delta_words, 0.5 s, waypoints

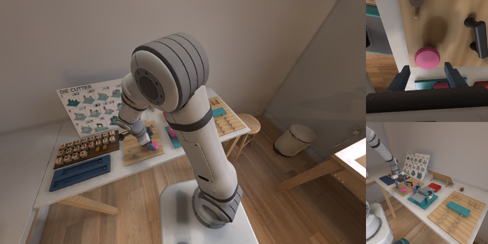R -173 583 360, 23 97 10, -42 1 91, 70. Base. Camera 657, 0 75 66, 100 0 0

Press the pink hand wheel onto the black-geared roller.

R right 2 down 20 away 2
